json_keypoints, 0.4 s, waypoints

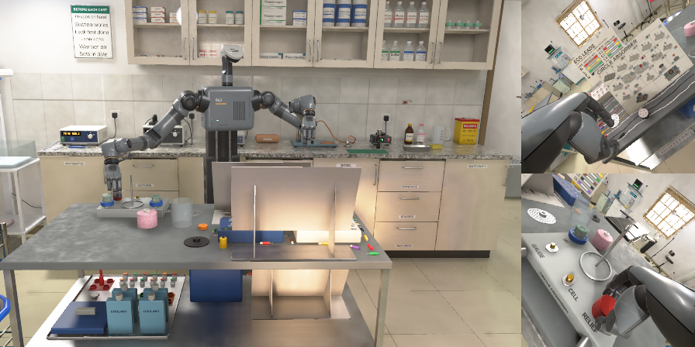R 431 -622 72, 0 -1 -100, 100 2 0, 36, tips 17 21 124, 26 74 125, 6 74 124, -13 40 67. L 519 286 291, 1 0 -100, -95 30 -1, 12, tips 17 -27 123, 25 -66 125, 6 -44 75, -13 -40 67. Base. Camera 2488 -594 656, -92 30 -24, 31 95 2
{"right": {"points": [431.3, -621.5, 192.2, 403.1, -622.7, 72.2, 458.9, -621.6, 72.1], "thumb": [17.3, 21.4, 124.0], "index": [26.0, 73.6, 124.9], "middle": [5.6, 73.6, 124.5], "ring": [-13.1, 40.2, 66.5]}, "left": {"points": [518.6, 285.5, 411.0, 504.2, 290.6, 290.9, 534.7, 281.0, 291.1], "thumb": [17.0, -26.7, 123.3], "index": [25.3, -66.3, 125.0], "middle": [5.6, -44.1, 74.5], "ring": [-13.1, -40.0, 66.6]}, "base": [0.0, 0.0, 0.000]}

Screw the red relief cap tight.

{"right": {"points": [431.5, -622.4, 192.7, 412.0, -618.7, 72.8, 449.7, -625.9, 72.6], "thumb": [17.4, 34.9, 120.8], "index": [25.0, 65.8, 122.9], "middle": [5.6, 66.5, 122.6], "ring": [-13.1, 40.2, 63.5]}, "left": {"points": [518.5, 286.4, 410.8, 503.9, 291.6, 290.7, 534.6, 281.9, 290.9], "thumb": [17.1, -26.5, 123.3], "index": [25.5, -66.3, 125.0], "middle": [5.6, -43.8, 74.1], "ring": [-13.3, -40.0, 66.0]}}
